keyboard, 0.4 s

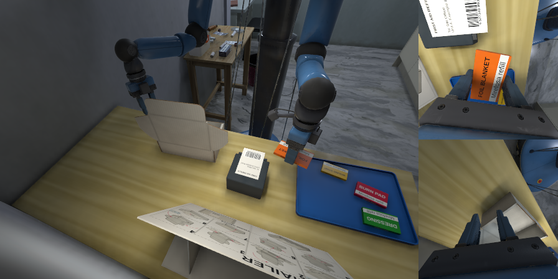R -276 490 619, 11 97 -21, 79 4 61, 36. L 234 514 385, 1 100 -1, 60 0 80, 62. Base. Camera 635, -6 75 66, 100 7 0

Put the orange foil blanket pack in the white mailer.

L> a93 w72 e21 x1
